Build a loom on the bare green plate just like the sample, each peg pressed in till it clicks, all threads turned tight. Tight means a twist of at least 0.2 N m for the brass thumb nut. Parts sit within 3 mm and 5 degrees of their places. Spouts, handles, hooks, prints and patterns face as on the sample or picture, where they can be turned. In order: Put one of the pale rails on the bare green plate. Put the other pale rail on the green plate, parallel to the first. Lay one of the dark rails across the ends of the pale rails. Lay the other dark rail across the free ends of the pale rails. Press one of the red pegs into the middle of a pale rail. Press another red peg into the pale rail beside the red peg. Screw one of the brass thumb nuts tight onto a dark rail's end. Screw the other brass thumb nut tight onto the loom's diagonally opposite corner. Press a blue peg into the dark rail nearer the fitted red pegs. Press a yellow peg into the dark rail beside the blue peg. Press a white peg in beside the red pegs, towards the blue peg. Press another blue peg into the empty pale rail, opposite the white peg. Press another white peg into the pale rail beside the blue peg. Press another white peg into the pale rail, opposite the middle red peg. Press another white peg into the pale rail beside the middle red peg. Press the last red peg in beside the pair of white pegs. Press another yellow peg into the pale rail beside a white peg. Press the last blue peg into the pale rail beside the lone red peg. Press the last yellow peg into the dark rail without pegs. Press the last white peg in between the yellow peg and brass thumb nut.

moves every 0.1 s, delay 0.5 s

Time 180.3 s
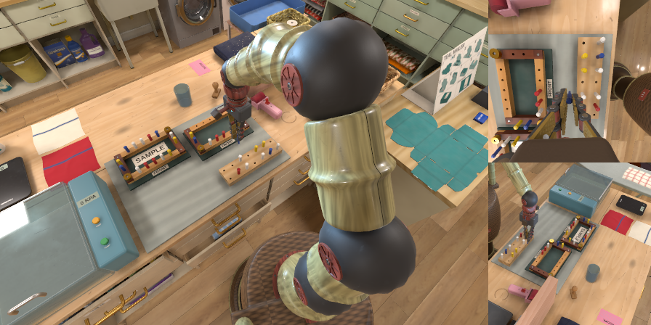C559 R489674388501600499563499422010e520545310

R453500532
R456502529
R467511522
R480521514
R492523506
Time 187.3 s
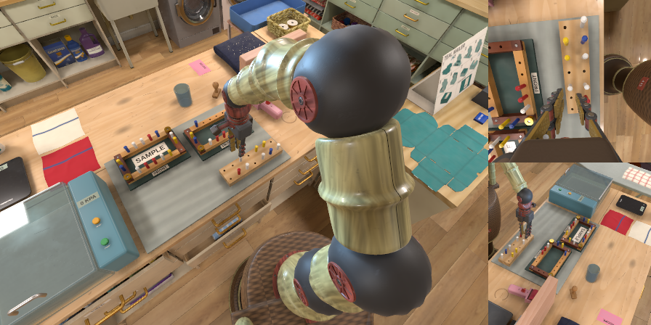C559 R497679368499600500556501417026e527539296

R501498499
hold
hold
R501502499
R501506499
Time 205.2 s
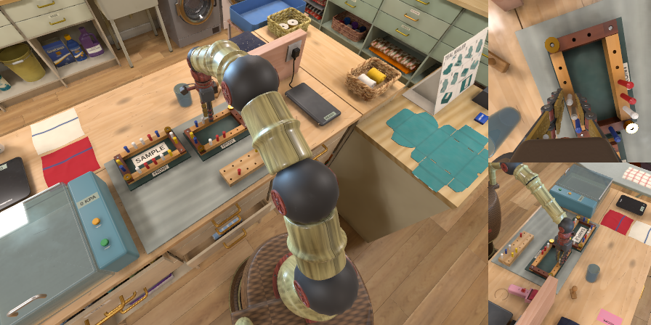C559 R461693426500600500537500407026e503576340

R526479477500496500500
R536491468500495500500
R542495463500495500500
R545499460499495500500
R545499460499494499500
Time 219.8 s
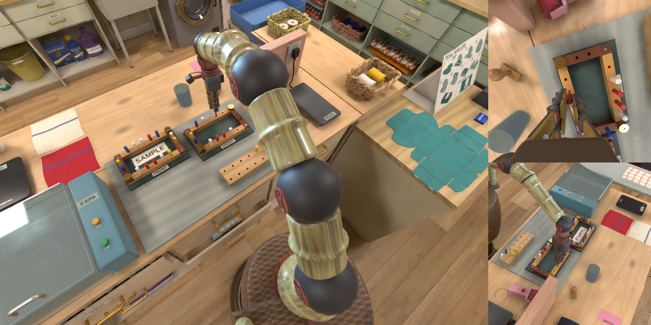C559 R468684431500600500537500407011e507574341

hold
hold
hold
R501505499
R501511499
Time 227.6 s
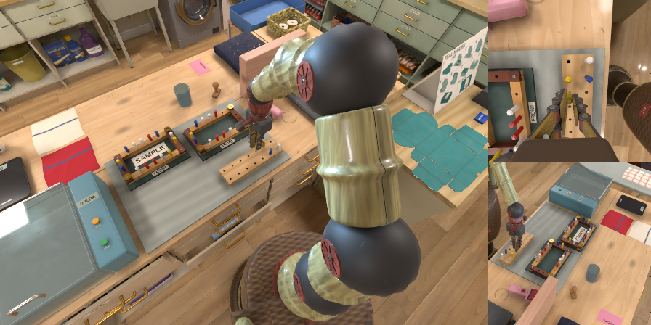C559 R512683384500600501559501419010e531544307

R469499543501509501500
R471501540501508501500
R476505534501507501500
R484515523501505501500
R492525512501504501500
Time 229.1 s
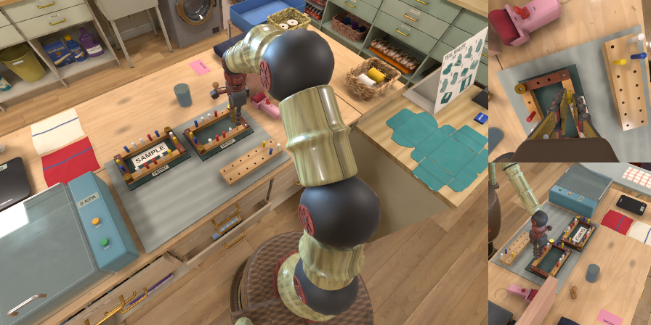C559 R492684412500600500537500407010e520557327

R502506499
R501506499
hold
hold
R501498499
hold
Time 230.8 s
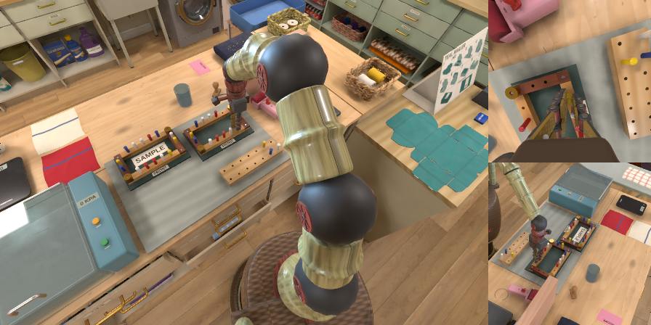C559 R492692412500600500537500407010e519561331

R502508497499500499516
R502505498
R502503498500500500500
hold
hold
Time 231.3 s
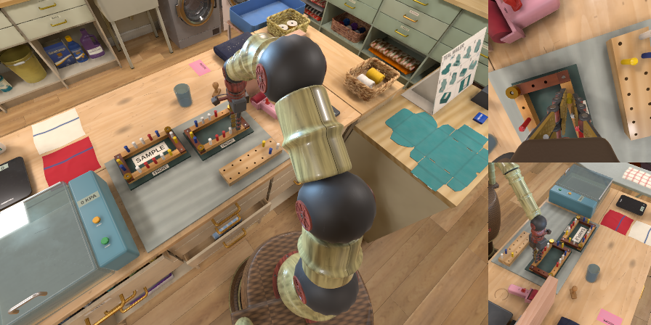C559 R491692413500600501537501407010e518561333

hold
hold
hold
hold
R501497499
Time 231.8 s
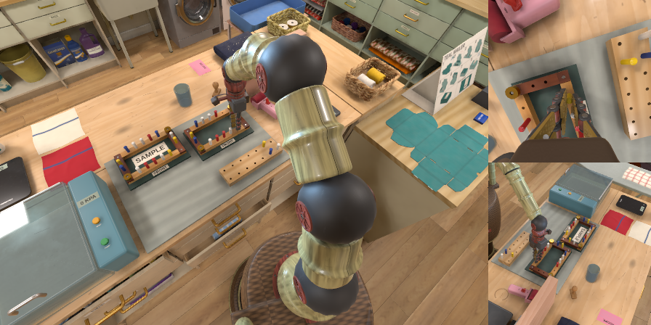C559 R492692412501600500537500407010e519561331

hold
hold
hold
hold
R501493499500499500500
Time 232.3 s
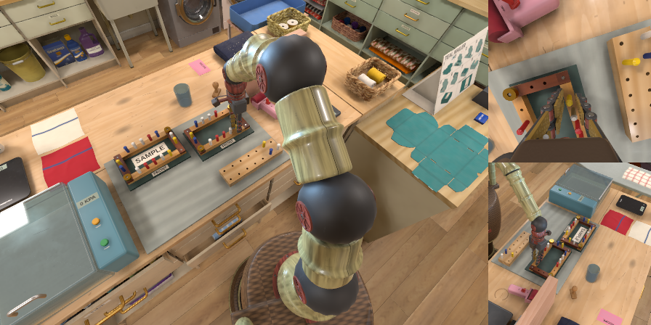C559 R492693411500600500537500407026e519561330

R501485499500498500500
R502473498500496500500
R504466496500495500500
R511468491500495500500
R520477483500495500500
R531489473500494500500
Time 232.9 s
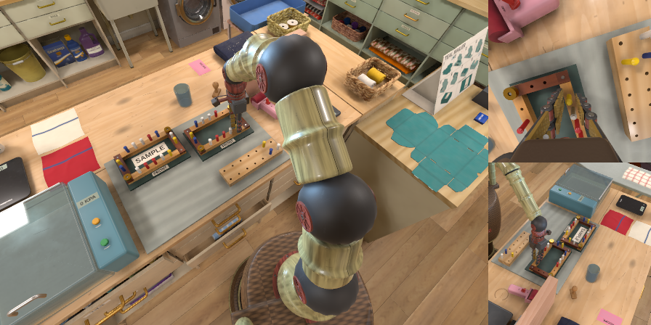C559 R492692411501600500538500407026e519560329

R538495467500493500500
R541498463499492500500
R541498463499492500500
R541499464499492500500
R541500465499492500500
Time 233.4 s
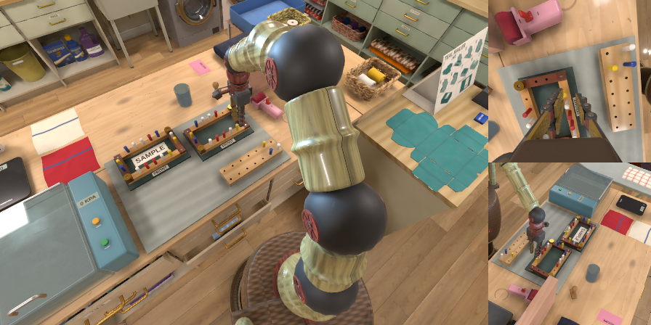C559 R497679407500600501545500411026e524551320

R535506469500493499500
R528512475500494499500
R516515486
R507513494
R502508498
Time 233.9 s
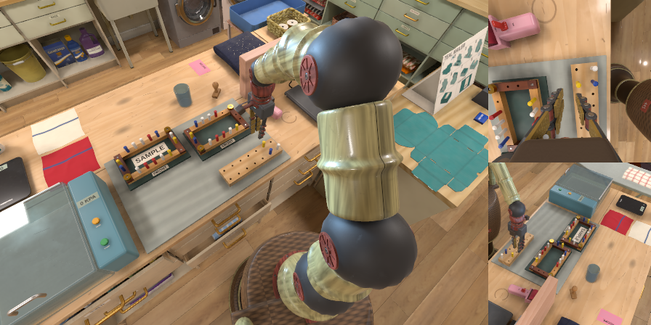C559 R517679389499600501557501418026e534543307

hold
hold
hold
hold
R500498500
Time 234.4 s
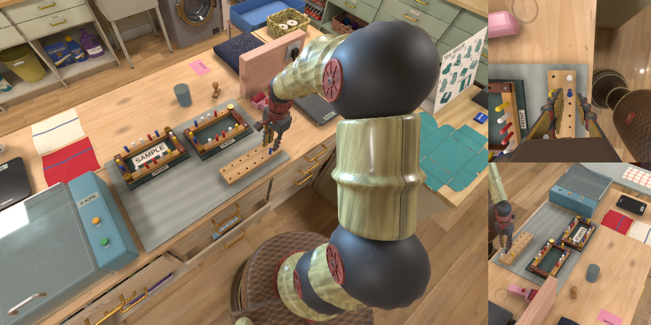C559 R526685381500600500563500422026e536543305

hold
R500498500
hold
hold
R501502499
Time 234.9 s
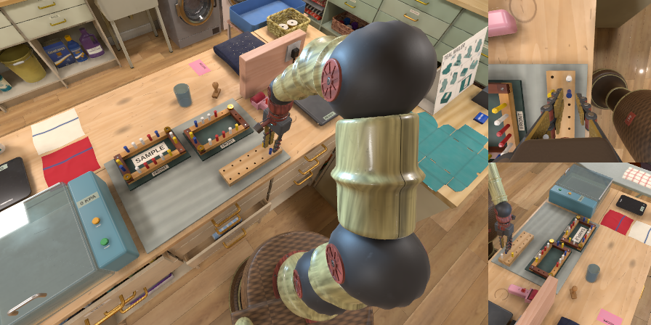C559 R526685381500600500563500422026e536543305

R501506499
R501512499
R501515500499500500474
R501514499
R500510499
hold
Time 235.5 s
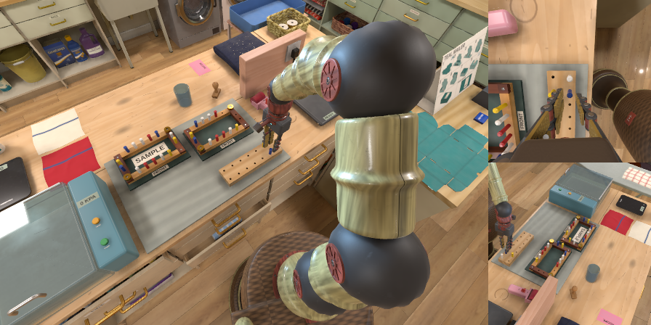C559 R526686381500600500563500422026e536543306

R501500498
hold
hold
hold
R500492500
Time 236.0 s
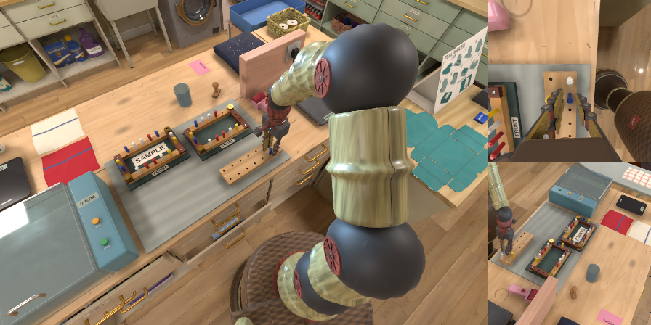C559 R526693381500600499563499422023e535546310

R500484499
R501470499501502500500
R500461500
R494460506500503500500
R487467514499503500500
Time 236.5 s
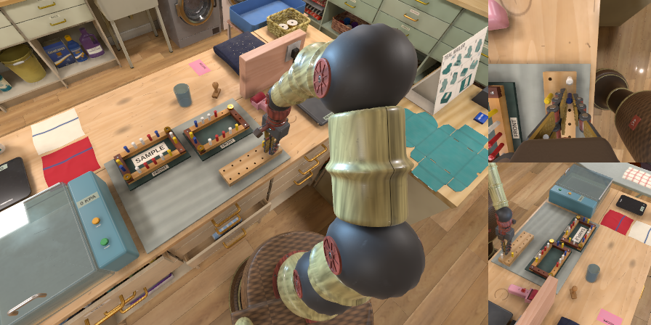C559 R526692381500600499563499422011e535546310

R476481526499503500500
R467492535499503500500
R462499540500503501500
R461499541501503501500
R462498540501504501500
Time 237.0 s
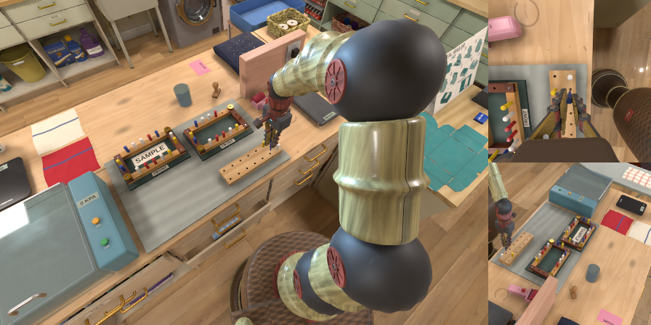C559 R524677383500600501560500420010e535540303

R462497539501504501500
R462498540501504501500
R462499541501503501500
R462499541501503501500
R462499540501503501500
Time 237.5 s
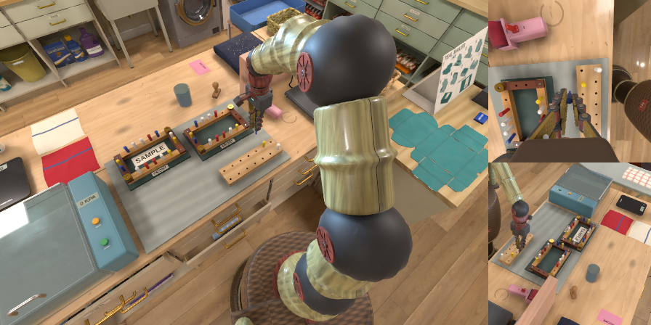C559 R507674401501600499556499417010e527548317

R463499539501503501500
R467502536501503501500
R476513526501503501500
R486522516
R495523506
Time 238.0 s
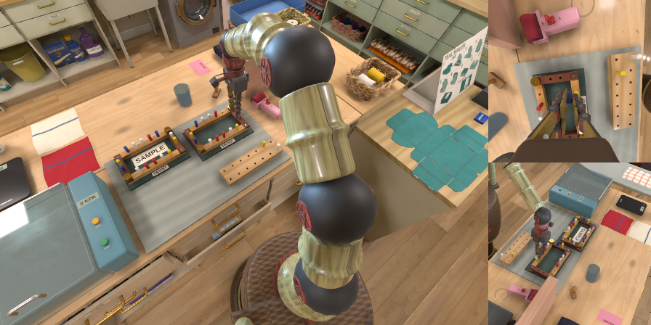C559 R487674422500600499550499414010e517561333

R500516501
R502508499501500500500
hold
R501499499
hold
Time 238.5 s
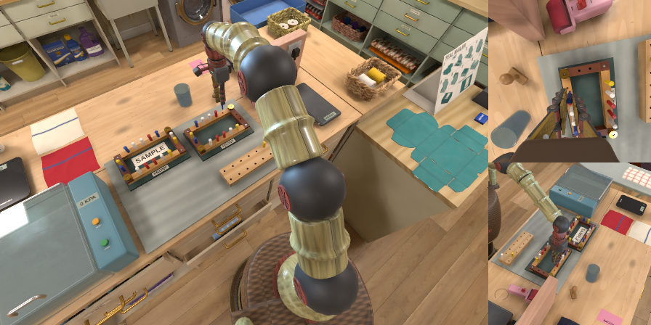C559 R474681435500600499546499411010e510575343

hold
hold
hold
R503498498
hold
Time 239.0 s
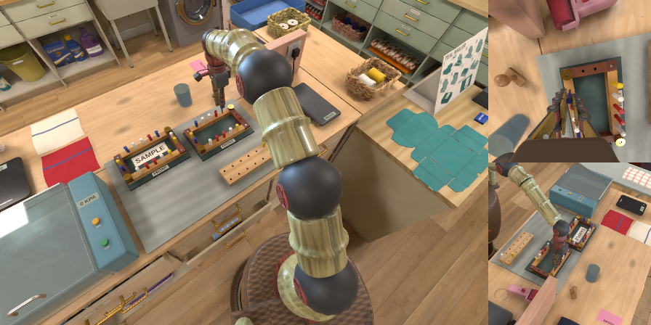C559 R474684436500600500546500411010e510576343

hold
hold
R501503499
R501507499
R502507499
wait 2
R501497499
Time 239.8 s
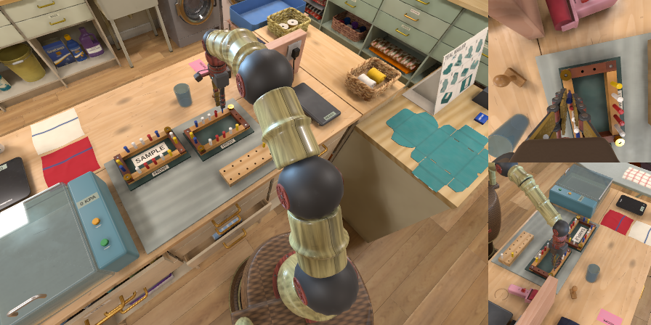C559 R474685436500600500546500411010e510576344

hold
R501501499
R501508499
R502513499
R502515498
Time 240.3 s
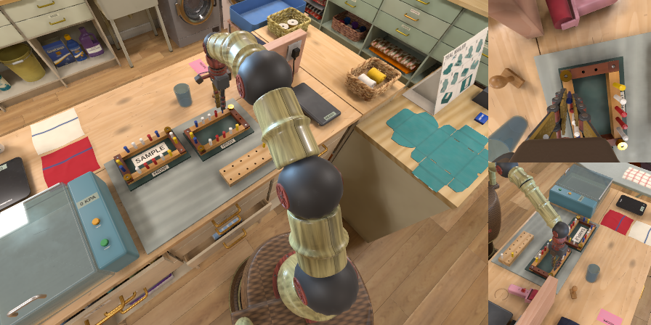C559 R474687436500600500546500411010e510577344

R502514497
R503515496
R503516496
hold
R503517496
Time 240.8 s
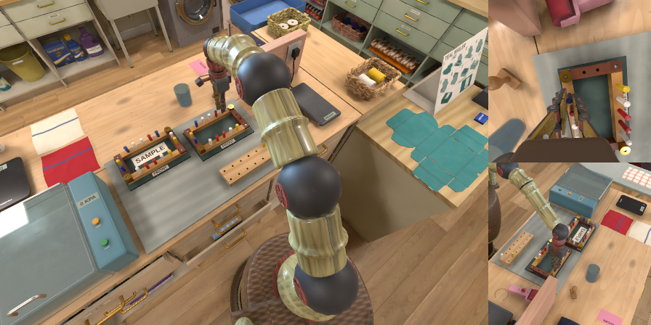C559 R474692436500600500546500411010e509579345

hold
hold
R503512497
R502508498499500500513
R502504498
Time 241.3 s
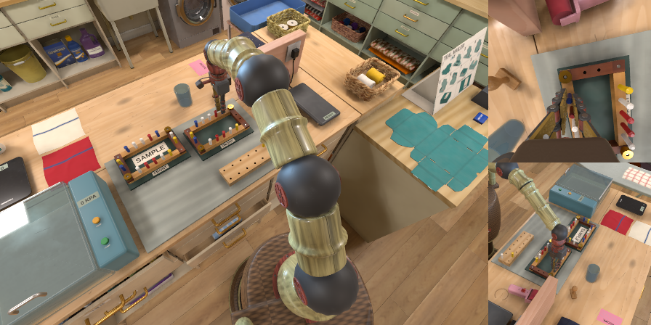C559 R474692437500600501547501411010e509580347

R502502499
hold
hold
R501494497
hold
hold
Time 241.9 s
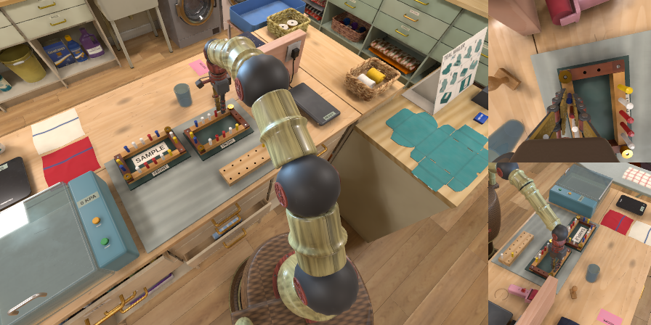C559 R474693436500600500547500411013e509580347

hold
hold
hold
R502491499
R502483498
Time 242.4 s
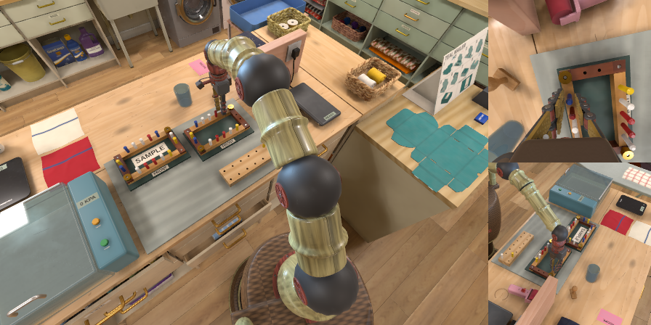C559 R474693436500600500547500411023e509579345

R502470498
R505464495500500500503
R514468487
R524479476
R534490466
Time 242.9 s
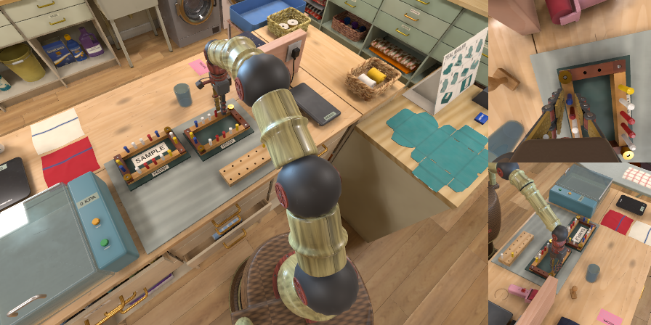C559 R475692435500600500547500411023e510578344

R539495460
R542498457
R543499457
R542499458
R542499458
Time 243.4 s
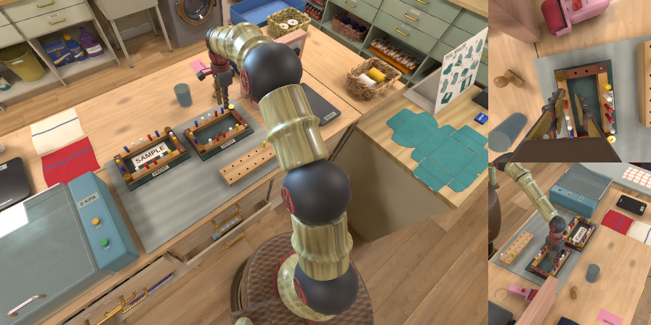C559 R481679429500600501547501411027e516565335

R542498458
R542499458499501499500
R537505463
R530511470499500499500
R519515482
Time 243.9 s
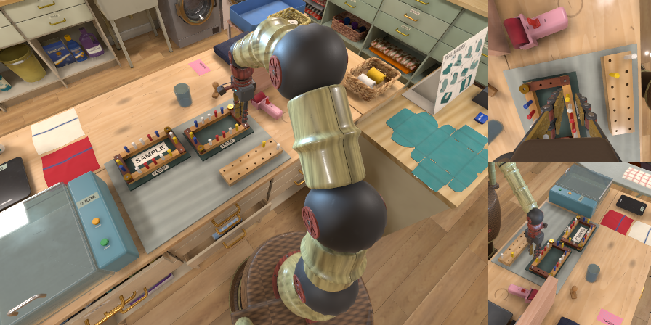C559 R501679408499600501547501411026e526551320

R509514492
R503509498
hold
hold
hold
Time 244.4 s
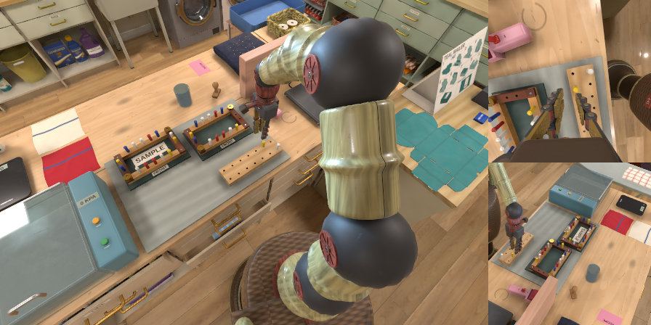C559 R518682391500600500546501411026e533545311

hold
hold
R500499499
R500499499
hold
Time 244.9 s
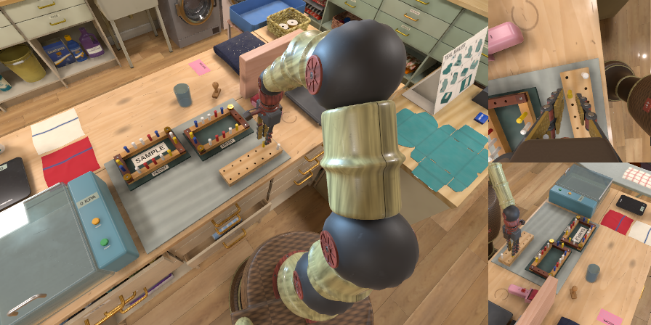C559 R520685390500600500546500411026e533546312

hold
R501502499
R501506499
R501512499
R500515500500500500474
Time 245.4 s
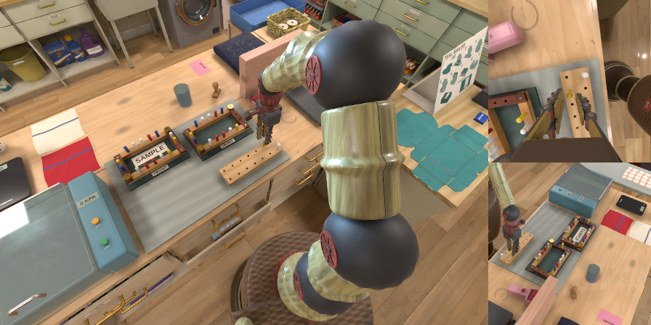C559 R520685390500600500546500411026e533546312

R500513499
R501509499
R501503499
hold
hold
hold
